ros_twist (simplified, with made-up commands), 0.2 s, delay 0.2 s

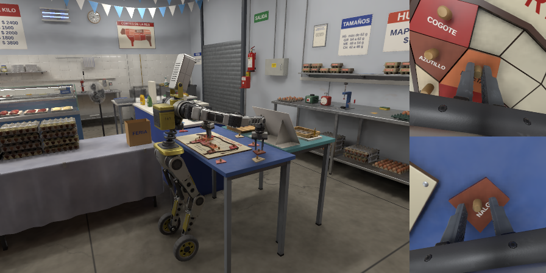R 510 -372 31, -1 0 -100, 76 -65 -1, 34. L 349 78 40, 13 4 -99, 25 -97 -1, 12. Base. Camera -660 -1717 629, 46 85 -27, 88 -48 -2

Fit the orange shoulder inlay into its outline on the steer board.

right_twist: {linear: {x: 0.000, y: -0.001, z: -0.004}, angular: {x: 0.00, y: 0.00, z: 0.00}}
right_gripper: {position: 0.034}
left_twist: {linear: {x: 0.001, y: 0.000, z: -0.006}, angular: {x: 0.00, y: 0.00, z: 0.00}}
left_gripper: {position: 0.000}
cmd_vel: {linear: {x: 0.000, y: 0.000}, angular: {z: 0.00}}
